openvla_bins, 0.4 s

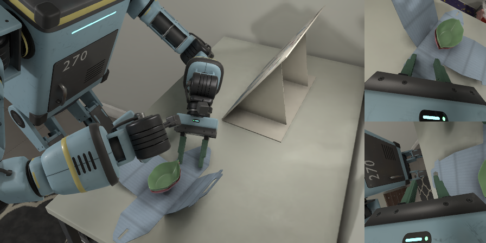R -135 39 772, -35 5 94, 57 80 17, 43. L 22 106 820, -17 97 -14, -97 -15 19, 45. Base. Camera 1443, 0 -77 -64

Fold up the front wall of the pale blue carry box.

125 134 135 111 172 90 145 128 128 128 128 128 128 104 128 128 128
